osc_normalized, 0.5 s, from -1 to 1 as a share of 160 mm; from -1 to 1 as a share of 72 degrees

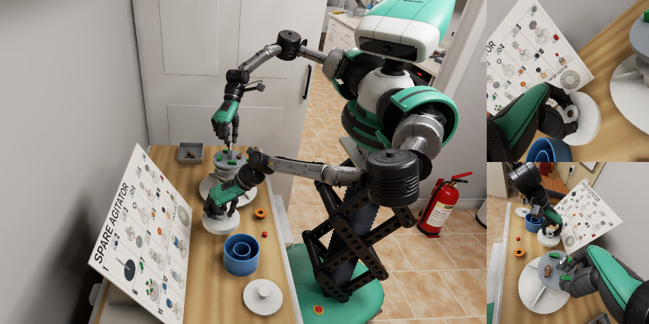R 504 -14 204, -17 12 -98, 62 79 -1, 8, tips 15 31 125, 15 63 126, 6 44 74, -10 40 66, -21 39 60. L 540 216 87, 1 1 -100, -100 0 -1, 30, tips 15 -23 125, 24 -68 125, 6 -68 125, -10 -43 56, -22 -42 51. Base. Camera 570 923 751, -10 -83 -56, -99 8 6

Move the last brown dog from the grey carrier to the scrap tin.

[-0.073, 0.026, -0.002, 0.001, -0.001, -0.271, 0.84, 0.000, 0.000, 0.000, 0.000, 0.000, 0.000, 0.000, 0.000, 0.000, 0.000, 0.000, 0.000, 0.000, 0.000, 0.000, 0.000, 0.000, 0.000, 0.000, 0.000, 0.000, 0.68, 0.000, 0.000, 0.000, 0.000, 0.000, 0.000, 0.000, 0.000, 0.000, 0.000, 0.000, 0.000, 0.000, 0.000, 0.000, 0.000, 0.000, 0.000]
